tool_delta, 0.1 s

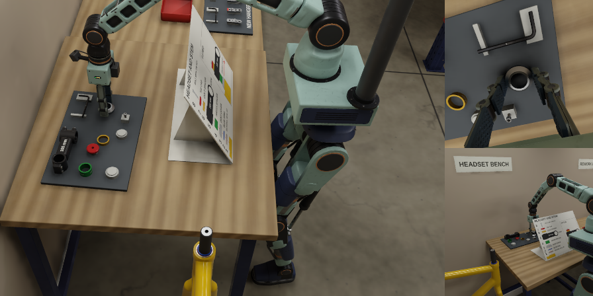R -274 1131 1148, 0 100 0, 5 0 100, 48. Base. Camera 1167, 6 75 66, 100 -8 0

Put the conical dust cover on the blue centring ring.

R497495471500500500491
